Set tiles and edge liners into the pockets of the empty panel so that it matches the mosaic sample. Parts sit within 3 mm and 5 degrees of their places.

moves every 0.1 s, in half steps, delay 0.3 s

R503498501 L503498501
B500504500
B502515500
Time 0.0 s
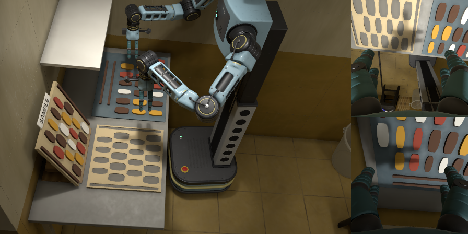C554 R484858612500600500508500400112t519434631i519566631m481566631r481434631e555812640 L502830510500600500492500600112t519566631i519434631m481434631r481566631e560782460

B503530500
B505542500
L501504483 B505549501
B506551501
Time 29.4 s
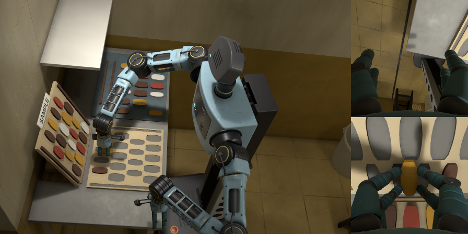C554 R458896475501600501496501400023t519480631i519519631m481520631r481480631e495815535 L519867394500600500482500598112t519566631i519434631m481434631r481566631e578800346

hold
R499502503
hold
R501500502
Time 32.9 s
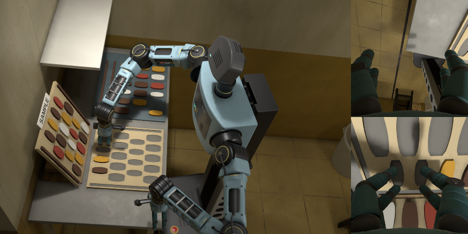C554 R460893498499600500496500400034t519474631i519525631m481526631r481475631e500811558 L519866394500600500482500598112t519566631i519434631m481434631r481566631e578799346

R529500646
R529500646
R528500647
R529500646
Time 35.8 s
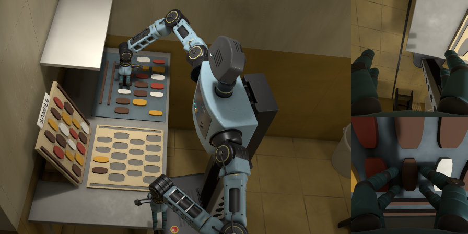C554 R476901591500600500497500400035t519474631i519525631m481526631r481475631e534797594 L519866394500600500482500598112t519566631i519434631m481434631r481566631e578800347

hold
Rt500505500i500494500m500494500r500506500
hold
Rt500505500i500494500m500494500r500506500
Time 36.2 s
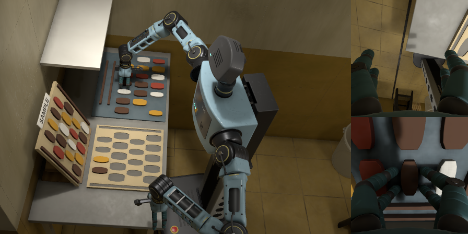C554 R476903591500600500497500400035t519474631i519525631m481526631r481475631e534798594 L519866394500600500482500598112t519566631i519434631m481434631r481566631e578800347

Rt500505500i500494500m500494500r500506500
Rt500501500i500496499m500497499r500504499
Rt500504499i500491497m500492497r500509497
Rt500506498i500488496m500489496r500511496
Ri500489496
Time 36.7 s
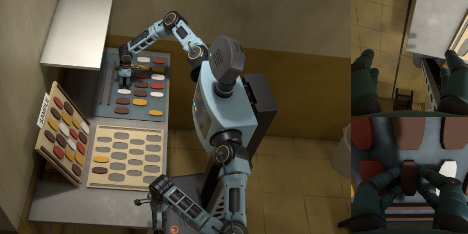C554 R476903591500600500497500400025t519479631i519520632m481521632r481480632e534798594 L519866394500600500482500598112t519566631i519434631m481434631r481566631e578800347

R502492499t500506498
R502480499
R501466495
R499454487
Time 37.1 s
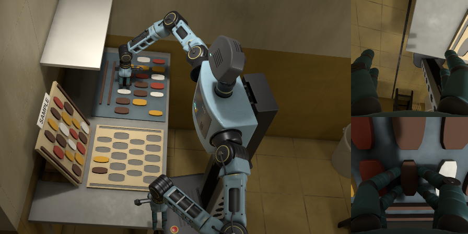C554 R476903591500600500497500400023t519480631i519519631m481520631r481480631e534798594 L519866394500600500482500598112t519566631i519434631m481434631r481566631e578800347

R497452467
R492458440
R484470412
R478484385
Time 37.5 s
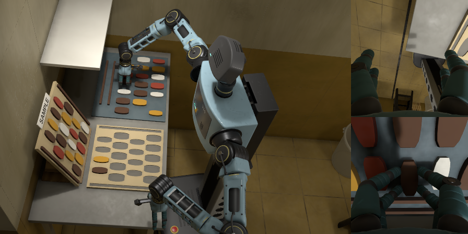C554 R476897589500600500497500400023t519480631i519519631m481520631r481480631e536795595 L519866394500600500482500598112t519566631i519434631m481434631r481566631e578800347

R475492370e456516482
R475496361
R474496359
R475498358
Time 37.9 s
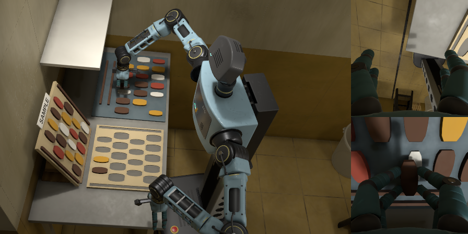C554 R473894573500600500497500400023t519480631i519519631m481520631r481480631e533796594 L519866394500600500482500598112t519566631i519434631m481434631r481566631e578800347

R475498358
R475498358
R475498358
R474498359e427530432
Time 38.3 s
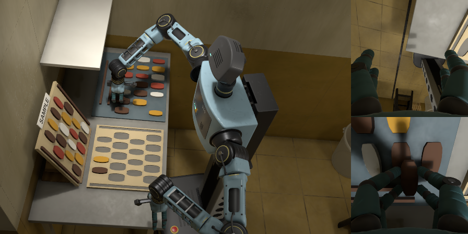C554 R469894550500600500497500400023t519480631i519519631m481520631r481480631e523800588 L519866394500600500482500598112t519566631i519434631m481434631r481566631e578800347

R474498359
R474498359
R475498358
R475498358
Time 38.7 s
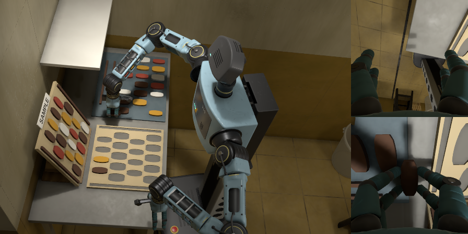C554 R464894528500600500496500400023t519480631i519519631m481520631r481480631e512806578 L519866394500600500482500598112t519566631i519434631m481434631r481566631e578800347

R475500361
R477506365
R479512380e461520393
R485520402
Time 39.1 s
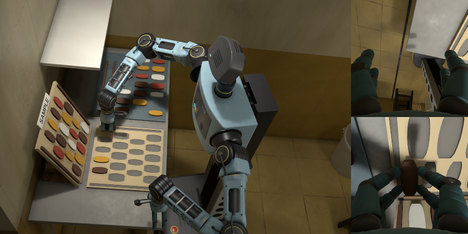C554 R460894505501600500497500400023t519480631i519519631m481520631r481480631e502811562 L519866394500600500482500598112t519566631i519434631m481434631r481566631e578800346

R489522432
R495520461
R498516485
hold
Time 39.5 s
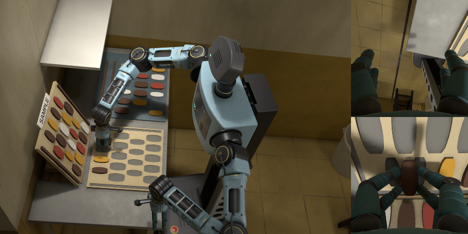C554 R457897487501600500497500400023t519480631i519519631m481520631r481480631e497814547 L519867394500600500482500598112t519566631i519434631m481434631r481566631e578799346

hold
hold
hold
R501508502500502500500
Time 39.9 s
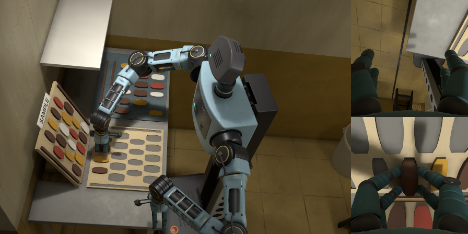C554 R456899485500600500497500400023t519480631i519519631m481520631r481480631e497815544 L519866394500600500482500598112t519566631i519434631m481434631r481566631e578799346

R501516502
R503520501
R501518502501502502500t500504499i500493498m500493498r500508498
R501512502t500501499i500498499m500498499r500503499
R501506502t500499500i500501500m500501500r500499500
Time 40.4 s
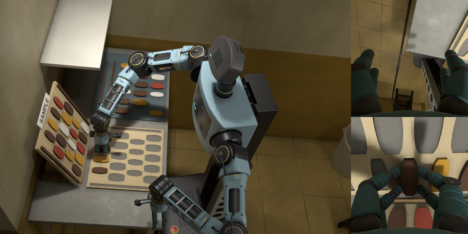C554 R456901485500600500496500400023t519480631i519519631m481520631r481480631e497816543 L519866394500600500482500598112t519566631i519434631m481434631r481566631e578799346

Rt500497500i500503500m500503500r500497500
Rt500497500r500497500
Ri500502500m500502500
R503498501t500499500
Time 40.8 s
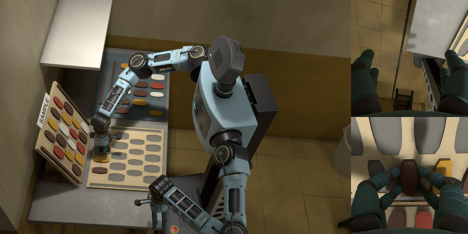C554 R456902485500600500495500400027t519478631i519521631m481522631r481479632e497817542 L519866394500600500482500598112t519566631i519434631m481434631r481566631e578799346

R503488501t500501500
R502476503t500499500i500502500m500502500r500498500
R503462510i500503500r500497500
R508456521
R517458544
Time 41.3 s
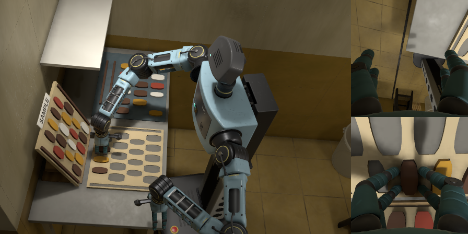C554 R456902485500600500495500400030t519476631i519523631m481524631r481477632e497816543 L519867394500600500482500598112t519566631i519434631m481434631r481566631e578799346

R526468571
R538480598
R545490618e540474605
R550498629e548470607
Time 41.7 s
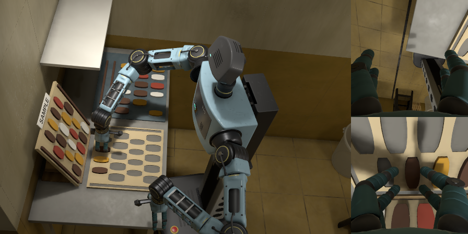C554 R458895489499600500495500400034t519475631i519526631m481525631r481474632e498813551 L519867394500600500482500598112t519566631i519434631m481434631r481566631e578799346

R550500633
R550500633
R550500633501498497500
R551500635
